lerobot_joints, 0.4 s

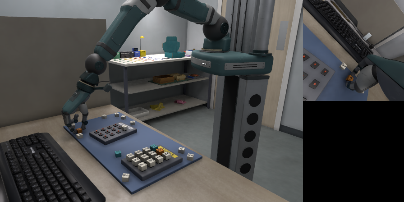R joints -19 62 78 11 -8, 680 220 26, -9 -12 -99, 89 43 -14, 8, tips 15 31 125, 15 64 125, 6 43 74. Torso joints 638. Camera 586 1008 365, -21 -93 -30, -98 22 0
{"j1.pos": -18.6, "j2.pos": 62.2, "j3.pos": 77.8, "j4.pos": 10.6, "j5.pos": -8.4, "grip.pos": 8, "thumb_x.pos": 15.1, "thumb_y.pos": 30.9, "thumb_z.pos": 124.6, "index_x.pos": 15.2, "index_y.pos": 63.9, "index_z.pos": 125.4, "middle_x.pos": 6.1, "middle_y.pos": 43.3, "middle_z.pos": 74.0, "t1.pos": 637.8}

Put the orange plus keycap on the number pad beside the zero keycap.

{"j1.pos": -18.6, "j2.pos": 61.9, "j3.pos": 78.0, "j4.pos": 10.7, "j5.pos": -8.3, "grip.pos": 0, "thumb_x.pos": 15.1, "thumb_y.pos": 34.7, "thumb_z.pos": 124.6, "index_x.pos": 15.8, "index_y.pos": 60.0, "index_z.pos": 125.5, "middle_x.pos": 6.0, "middle_y.pos": 43.4, "middle_z.pos": 74.2, "t1.pos": 637.8}
